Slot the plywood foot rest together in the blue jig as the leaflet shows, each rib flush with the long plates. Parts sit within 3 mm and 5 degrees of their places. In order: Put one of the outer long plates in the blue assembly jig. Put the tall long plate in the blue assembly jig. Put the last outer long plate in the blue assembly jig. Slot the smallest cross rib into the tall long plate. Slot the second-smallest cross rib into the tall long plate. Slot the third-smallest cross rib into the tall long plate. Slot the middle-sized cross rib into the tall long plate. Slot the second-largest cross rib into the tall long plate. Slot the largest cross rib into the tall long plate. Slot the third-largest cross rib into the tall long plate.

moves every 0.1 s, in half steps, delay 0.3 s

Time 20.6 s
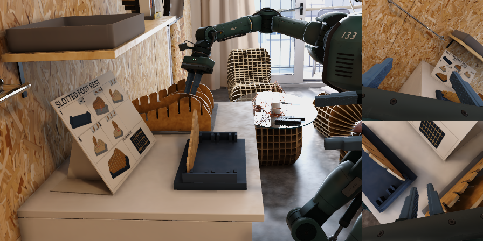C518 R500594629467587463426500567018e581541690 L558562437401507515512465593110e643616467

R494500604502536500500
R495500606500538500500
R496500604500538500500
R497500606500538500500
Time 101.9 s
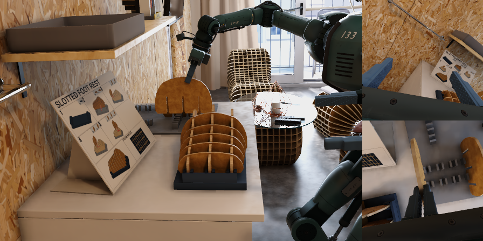C518 R499586644460592504512501599006e580535688 L558562437401507515512465593110e644615468

R533454416
R533454416
R533454416
R534454418
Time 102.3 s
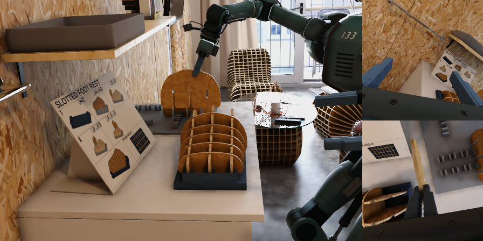C518 R507575624460592504512501599006e575526681 L558562437401507515512465593110e644616467

R534454418e481456449
R532452418e484454444
R532450420e486458442
R531454425e488464443
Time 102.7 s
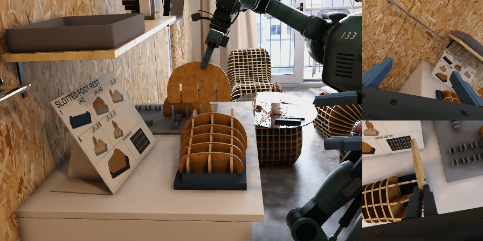C518 R514566606461592504513501599006e570518671 L558562437401507515512465593110e644615467

R527468434e490470449
R522488445
R514512464
R507532480
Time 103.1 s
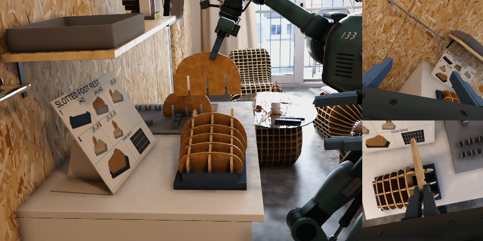C518 R520557591461592504512501599006e568511661 L558562437401507515512465593110e644616467

R502526493
hold
hold
R502522501
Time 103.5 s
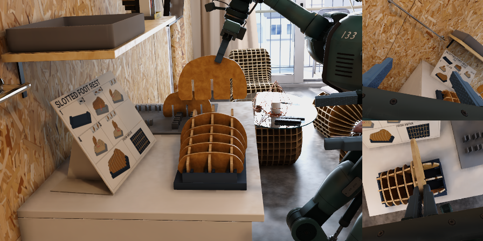C518 R523561585461592504512501599006e565509655 L558562437401507515512465593110e644615467

R502546501498498500500
R502566501
R500570500
R500568500
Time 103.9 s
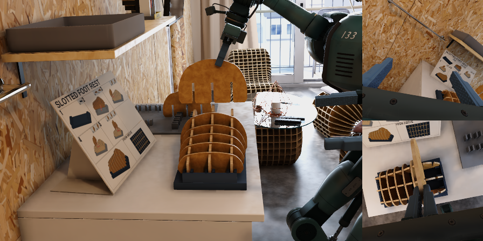C518 R523566585461592504512501599006e564512655 L558562437401507515512465593110e644615467

R500560502e488516495
R500542502
R500526500
R500518500
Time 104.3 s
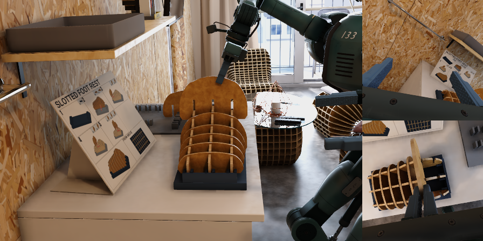C518 R523579585460592503512502599006e561516655 L558562437401507515512465593110e644615467

R500518500
R500524500
R500532500
R500540500
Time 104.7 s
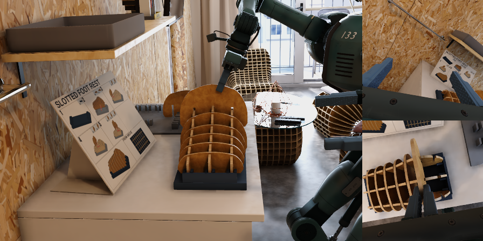C518 R523583585460592503512502599006e560518655 L558562437401507515512465593110e644615467

R500546500500500500500
R500550500
R500550500
R500542500
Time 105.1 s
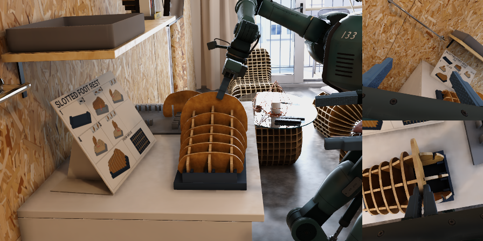C518 R523590585460592503512502599006e559520655 L558562437401507515512465593110e644615467

R498532500
hold
R500506500
R500506500
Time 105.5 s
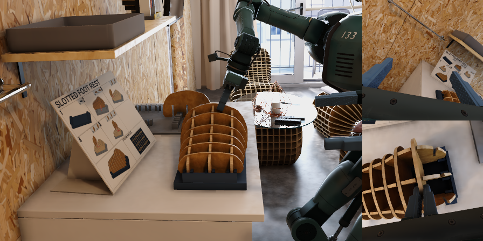C518 R523599585460591503512502599006e556524654 L558562437401507515512465593110e644615467

hold
R500506500500500498512
hold
R498502500500500500500
hold
R500494500
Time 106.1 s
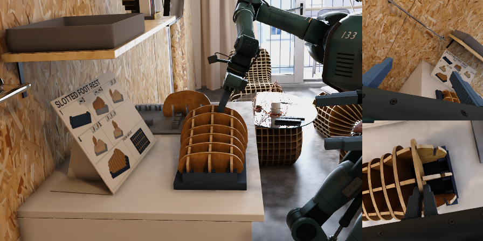C518 R523600585461592503512502599015e555526653 L558562437401507515512465593110e644616467

R499478502e509482504
R498460507499500502500
R497454515
R496460526
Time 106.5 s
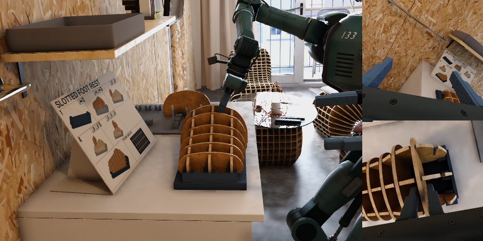C518 R523599585460592503512501599018e556524653 L558562437401507515512465593110e644616467

R489470550
R486480571
R483492591
R481504601e550522580
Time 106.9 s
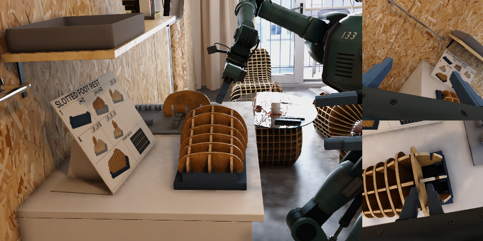C518 R522590589459591503512502599018e561521661 L558562437401507515512465593110e644616467

R480512606500500502500e556526579
R482514603e557532573
R482516603e554536563
R479518602
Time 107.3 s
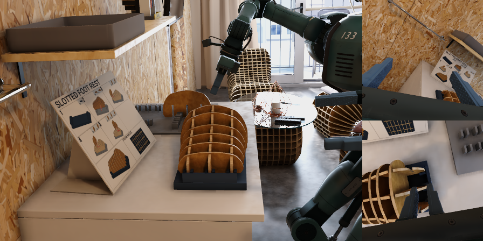C518 R519589606459591503512502599018e568525673 L558562437401507515512465593110e644616467

R480518604
R482520603502500501500
R482520603
R481520601
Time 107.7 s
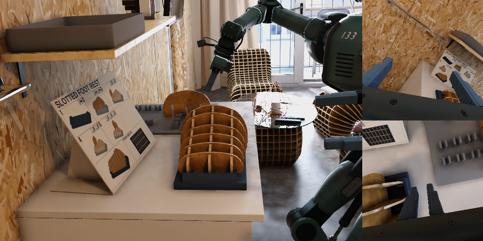C518 R515592628458591502511503599018e580532688 L558562437401507515512465593110e643615467

R479518602
R481518601
R482518603
R483518599
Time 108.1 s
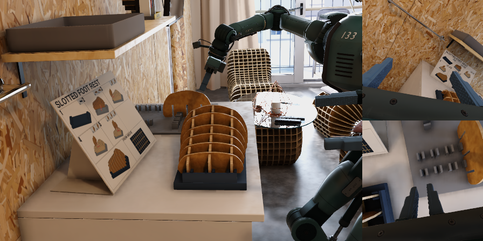C518 R511596651458591503511502599018e592541696 L558562437401507515512465593110e644616467

R484516586502500501500
R486514571
R489510558
R491508547
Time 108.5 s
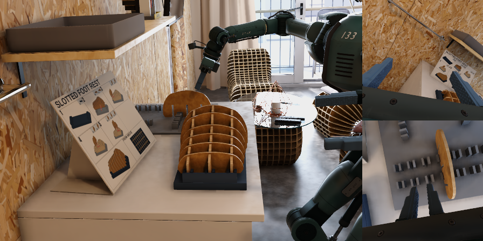C518 R507600672458591503511502599018e599546700 L558562437401507515512465593110e644616467

R494504528
hold
hold
hold
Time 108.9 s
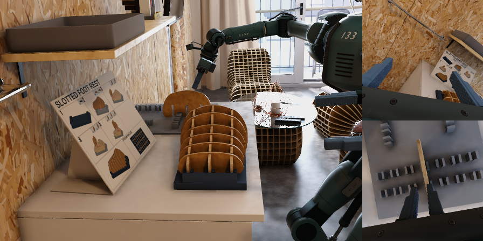C518 R504603686457590504511501599018e601548701 L558562437401507515512465593110e644616467

R494516499500502500500
R488530501
R486534501
R488528501
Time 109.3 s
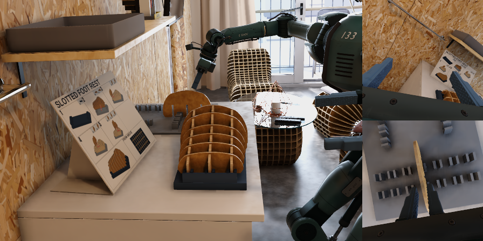C518 R504603687457590504512501599018e601548701 L558562437401507515512465593110e644616467

R492518502
R496510501
R498502500502500501500
hold
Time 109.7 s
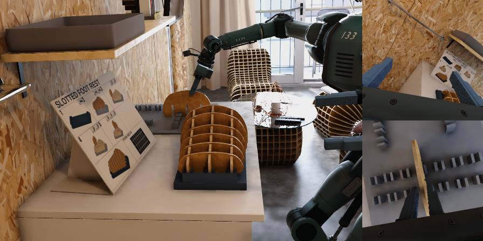C518 R501610687457590505512501599018e598548700 L558562437401507515512465593110e644616467

R500500500
R500500500498500500482
hold
R500500500
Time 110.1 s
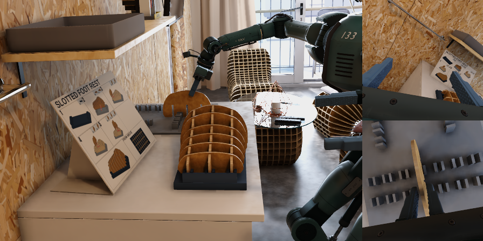C518 R501610687457590506512500599018e597548699 L558562437401507515512465593110e644616467

hold
hold
hold
R500498500
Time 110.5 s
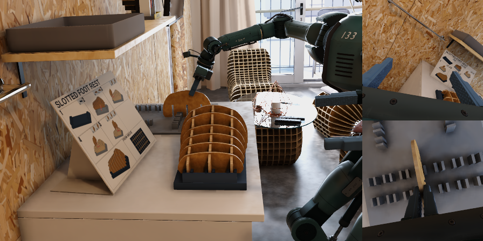C518 R501610687456590505512501599006e597548699 L558562437401507515512465593110e644616467

R500486500
R500468500
R500448498
R501436494
R507436471e504480499
R513444445e500482498
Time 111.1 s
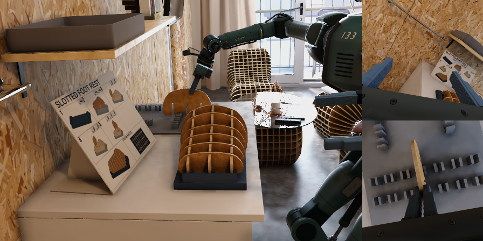C518 R501606687457590505512501599006e598548700 L558562437401507515512465593110e644616467

R519456419e495486497
R524466406
R525470399
R526470397
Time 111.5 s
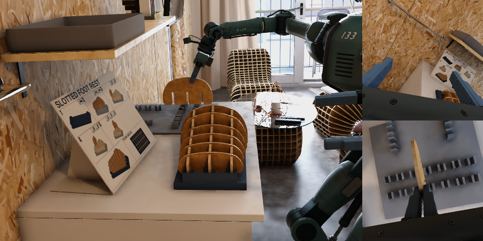C518 R502594681456590505512501599006e598545700 L558562437401507515512465593110e644616467

R526468397
R524468397e463462476
R525468399
R525468399
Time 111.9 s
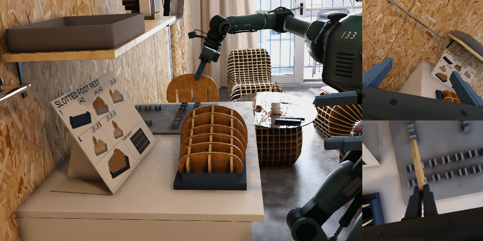C518 R508588660456590505512500599006e595542698 L558562437401507515512465593110e644615468

R524468397
R524468397
R525468399e454450447
R525466399e457446441
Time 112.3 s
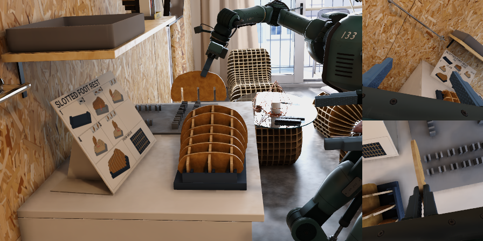C518 R514580636457590505512501599006e584532690 L558562437401507515512465593110e644615467

R525464401e457448434
R524464406
R521478417
R518496430
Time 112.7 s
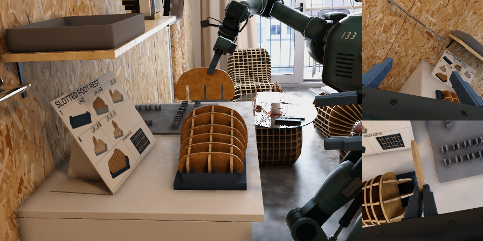C518 R519574616457590505512501599006e576523681 L558562437401507515512465593110e644616467

R511520454
R506534474
R502526489
hold
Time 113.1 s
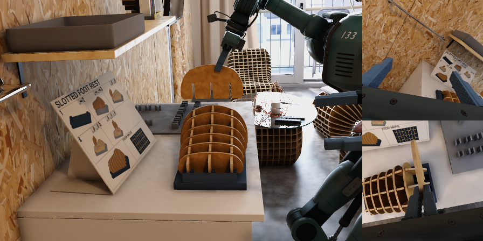C518 R524569598457590505512501599006e569516668 L558562437401507515512465593110e644615467

hold
hold
hold
R500524502
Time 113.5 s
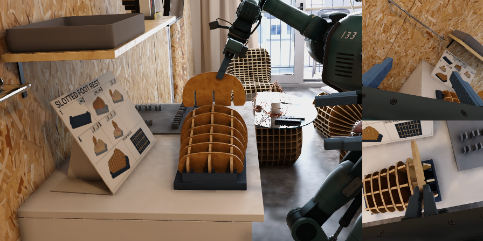C518 R524574595457590504512501599006e566517665 L558562437401507515512465593110e644615467

R500548502e491514498
R500564502e487518497
R500564500500500498500e485522496
R500554502
R502544501
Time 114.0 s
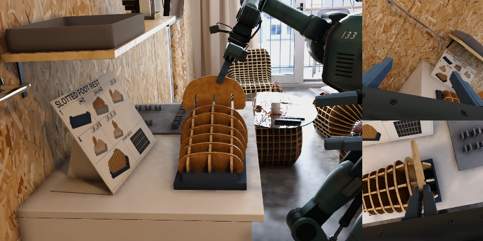C518 R524581595457590504512501599006e564519665 L558562437401507515512465593110e644615467

R502530501
R500522502
R500520502
R500522502
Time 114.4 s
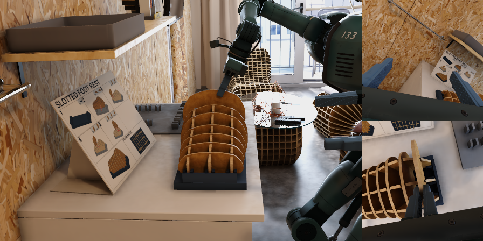C518 R524590595457590504512501599006e563522664 L558562437401507515512465593110e644615467

R500530500
R500540500
R500548502
R500548502
